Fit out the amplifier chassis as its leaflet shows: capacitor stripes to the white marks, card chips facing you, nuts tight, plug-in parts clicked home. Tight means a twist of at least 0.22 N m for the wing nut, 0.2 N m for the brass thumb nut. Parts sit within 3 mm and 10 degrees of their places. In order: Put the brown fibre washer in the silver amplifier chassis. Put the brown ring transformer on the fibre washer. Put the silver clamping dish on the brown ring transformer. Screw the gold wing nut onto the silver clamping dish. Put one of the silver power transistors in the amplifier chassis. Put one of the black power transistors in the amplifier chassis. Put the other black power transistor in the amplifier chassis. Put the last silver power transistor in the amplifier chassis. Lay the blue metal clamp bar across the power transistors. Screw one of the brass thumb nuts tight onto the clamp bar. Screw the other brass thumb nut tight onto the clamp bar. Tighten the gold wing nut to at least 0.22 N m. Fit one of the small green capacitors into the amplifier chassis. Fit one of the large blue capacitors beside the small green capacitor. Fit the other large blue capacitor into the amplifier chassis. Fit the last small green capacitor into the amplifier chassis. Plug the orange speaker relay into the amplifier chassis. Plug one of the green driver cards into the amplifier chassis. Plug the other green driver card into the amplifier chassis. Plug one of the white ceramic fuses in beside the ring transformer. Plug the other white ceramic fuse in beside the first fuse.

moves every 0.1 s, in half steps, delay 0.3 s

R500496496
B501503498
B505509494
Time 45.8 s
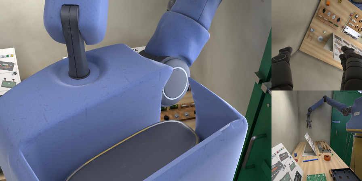C541 R546708601499600500422499438152t500408677i515590678m485590678e577554513

B510518488
B514527482
B519536477
B523544472
B527550468
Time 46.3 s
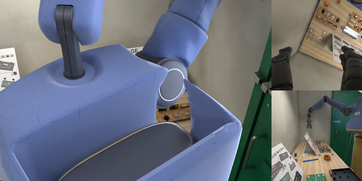C541 R546708597499600499420499441152t500408677i515590678m485590678e573553509

B530555464
B532559462
B533562460
B534563460
B534562460
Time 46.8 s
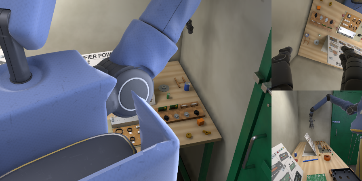C541 R542708583499600499413499451152t500408677i515590678m485590678e559554492

B533559461
B530556464
B527551467
B524544471
R501496497 B520537476
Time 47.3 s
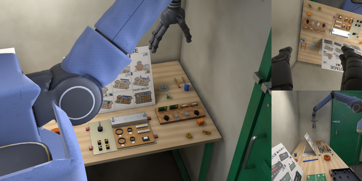C541 R536708567499600500407499463152t500408677i515590678m485590678e541554475

B515529482
B510520488
B505510494
hold
hold
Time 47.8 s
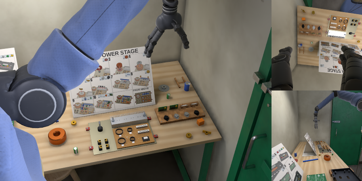C541 R532708559499600500404499471152t500408677i515590678m485590678e529554466

hold
hold
hold
hold
hold
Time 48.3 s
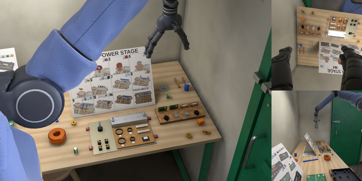C541 R532708559499600500404499471152t500408677i515590678m485590678e528554466

hold
hold
R498496496
hold
R497494495
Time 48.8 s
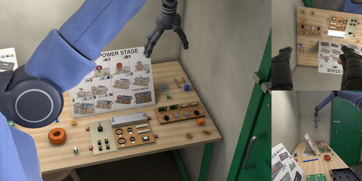C541 R532708559499600500404499471152t500408677i515590678m485590678e528554466

R499496494
R501496493501502502500
R501496493
R501496490
R500496488501500502500
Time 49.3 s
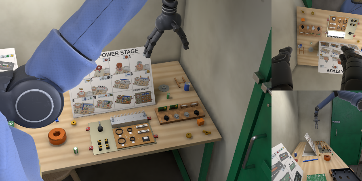C541 R532708558499600500404499472152t500408677i515590678m485590678e529554465

R499496489502502504500
R500496488
R502498487501502502500
R500498488502502504500
R499496487502502504500
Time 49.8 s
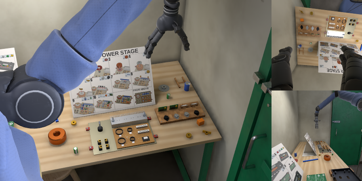C541 R532708556497600501404497473152t500408677i515590678m485590678e531554462

R500496484502502504500e523518487
R500498484502502504500e525522487
R499500485501502506500
R499500485500502504500
R498498483502502504500
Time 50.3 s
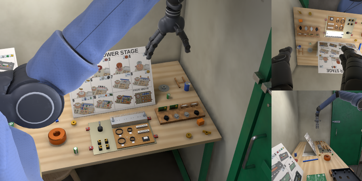C541 R533708554494600502404494474152t500408677i515590678m485590678e536556457

R497500481503504505500
R496502480501504506500e531526481
R495502482501502506500e531528481
R495502482502502508500
R492504482502502508500
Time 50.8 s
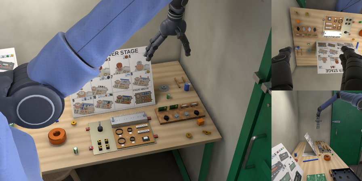C541 R532709550489599504403490477152t500408677i515590678m485590678e541559451

R490504482502502508500e526526481
R488504482501502506500e528530480
R488506482502502508500e528532480
R485506481502502508500e528532480
R483506482502502508500e528532480
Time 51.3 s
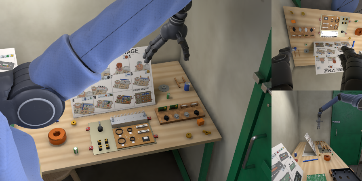C541 R530711546482598506404483478152t500408677i515590678m485590678e547563444

R480506484502502508500e528536480
R477510483503500510500e528538480
R475508484503500510500e526538481
R473508485501500511500e527540483
R471508484501500511500e527542483
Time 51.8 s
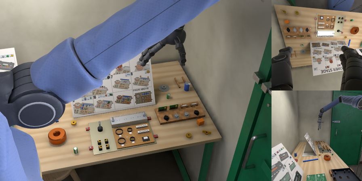C541 R526713542475596509405477479152t500408677i515590678m485590678e554570437

R469508485503500510500e525542484
R465510487504500511500e525544484
R464508488502500512500e525546487
R460508490502498512500e524548489
R458508489501498511500e522548490
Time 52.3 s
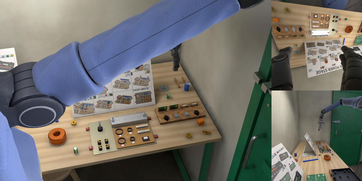C541 R518716539466593511407469479152t500408677i515590678m485590678e560579431

R454506491504498511500e520550491
R452506492504496511500e520550491
R450504493504496511500e518548495
R449506494502496512500e519552497
R448502497502496512500e516552500
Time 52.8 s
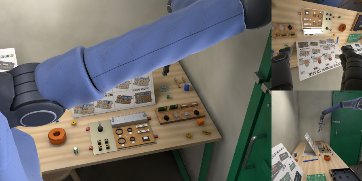C541 R507718537456589512411460476152t500408677i515590678m485590678e565590427

R447502499504496511500e514554504
R446502502503496510500e515554503
R445500503505494509500e513552507
R447500507505494509500e509554513
R446498509505494509500e507552517
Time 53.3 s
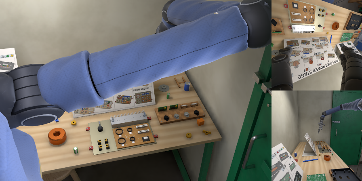C541 R493720538447584513417452472152t500408677i515590678m485590678e569603427

R445498512505494509500e506558519
R445496516507494508500e504554520
R444494519506494506500e503552526
R445494521505494504500e499550532
R444492522507492505500e496548534
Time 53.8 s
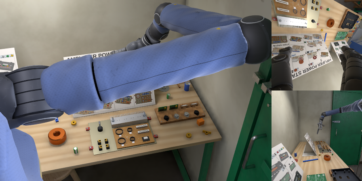C541 R479720541441579513422448465152t500408677i515590678m485590678e571617431

R442490523507492505500e496548534
R442488523506492503500e495544537
R441490521505492502500e492544543
R439490518504492503500e490540544
R433488516504492503500e487534546
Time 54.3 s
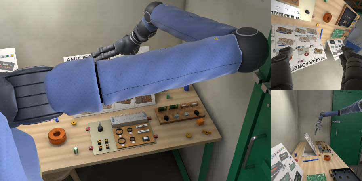C541 R465718548437576513427447457152t500408677i515590678m485590678e571629440

R435494511501494502500
R435494506499494503500
R433494503498492501500
R433496498497492499500e481524552
R433500494495494498500e479516553
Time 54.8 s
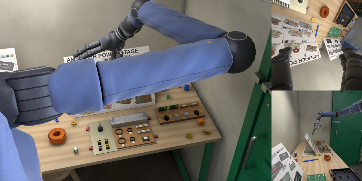C541 R448717552434575510431446452152t500408677i515590678m485590678e567639452

R433500491495494498500e478510551
R431502487494494497500e474512556
R433500486493494495500e471508559
R438500484493494495500e472504557
R441498484493492495500e469502556
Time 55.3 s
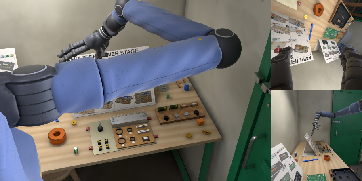C541 R431718551435576503433445450152t500408677i515590678m485590678e561643466

R445498482492492493500e466498555
R447498483493494492500e468492550
R452496483495494491500e469488547
R455494484497494490500e468488550
R457494485497494490500e467484543
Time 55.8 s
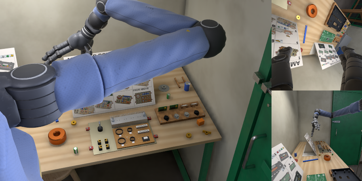C541 R415718547440580493433445450152t500408677i515590678m485590678e552643481

R462494484496494489500e466480546
R465494485498496488500e468480545
R467490486498496488500e466476542
R470490487499496489500e467470536
R473494488500496488500e468472533
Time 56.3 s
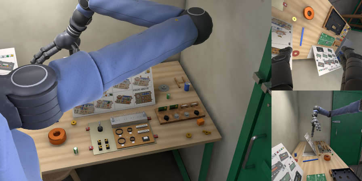C541 R407718543447584489431450448152t500408677i515590678m485590678e543638493

R478490489499496487500e466468534
R483490489499496487500e469472531
R482486492501496486500e467462532
R485492490501498486500e465464528
R487488493502498487500e470466524
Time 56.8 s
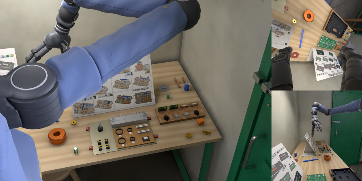C541 R401716541457589486428457446152t500408677i515590678m485590678e534630502

R490486494502498487500e469464522
R494488494504498486500e468464520
R494488494504498486500e469466519
R497486495504500486500e475468516
R498486496502500487500e474464514
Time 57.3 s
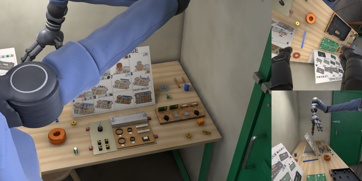C541 R399714540468594488424467444152t500408677i515590678m485590678e526620509

R501488497502500487500e473464513
R500486500505500488500e476468511
R502486499505500488500e480470509
R502486499505500488500e477468508
R503486501503500489500e479468507
